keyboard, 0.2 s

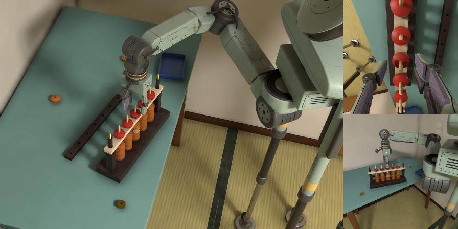R -24 1358 1215, 0 100 0, -88 0 47, 50. Base. Camera 2300, 5 75 66, 100 -7 0

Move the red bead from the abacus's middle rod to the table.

> f17
